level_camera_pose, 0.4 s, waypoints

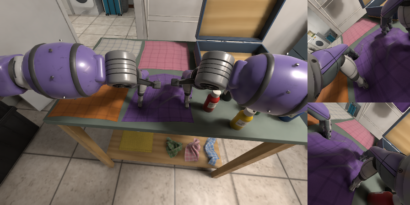R 121 380 339, 1 100 1, 2 -1 100, 94, tips 15 -9 123, 21 98 126, 4 101 125, -12 101 122. L -41 380 342, 0 100 2, -16 2 -99, 93, tips 15 9 124, 21 -97 127, 4 -102 126, -12 -100 121. Base. Head 5 52. Camera 394, 0 79 62, 100 0 0
R530595335501600501502499600094t500500500i500500500m500500500r500500500 L490595335500600502484502401093t500500500i500500500m500500500r500500500 B500500500 E500500

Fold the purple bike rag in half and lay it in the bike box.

R530595335501600501502499600064t500512501i500482500m500481500r500482500 L490595336500600502484502401061t500482501i500515499m500518500r500521500 E501500
